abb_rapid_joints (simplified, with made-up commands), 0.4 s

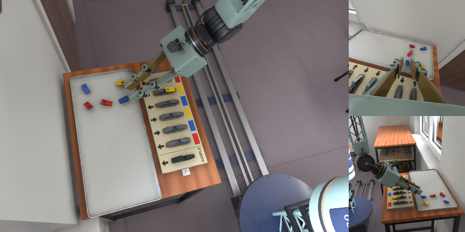R joints 59 57 110 -79 -46 18, 652 -579 68, 76 11 -64, 14 -99 -1, 28. Torso joints 165. Base. Camera 729 -169 805, -22 -36 -91, -96 26 13
MoveAbsJ [59.4,56.6,110.3,-79.3,-46.4,17.5], v10, fine, tool0;
g_MoveTo 27.6;
Set_torso [165.0];
Set_base [0.0,0.0,0.0];

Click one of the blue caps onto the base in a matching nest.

MoveAbsJ [57.6,58.3,107.0,-80.3,-46.3,19.2], v100, fine, tool0;
Set_base [0.2,-0.2,0.0];
